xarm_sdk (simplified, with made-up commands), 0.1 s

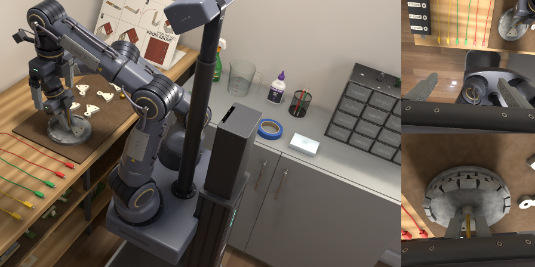R 453 -2 899, -39 0 -92, 0 -100 0, 22. L 303 219 1246, 0 0 -100, 0 -100 0, 110. Base. Camera -359 936 1983, 24 -71 -66, -89 -43 14
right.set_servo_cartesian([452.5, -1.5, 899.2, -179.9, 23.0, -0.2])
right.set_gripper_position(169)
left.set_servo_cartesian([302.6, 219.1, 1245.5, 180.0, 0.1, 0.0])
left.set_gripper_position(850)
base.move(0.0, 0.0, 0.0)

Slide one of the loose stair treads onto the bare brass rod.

right.set_servo_cartesian([452.6, -0.8, 899.5, -179.9, 23.0, -0.2])
right.set_gripper_position(261)
left.set_servo_cartesian([302.6, 219.0, 1245.5, 180.0, 0.0, 0.0])
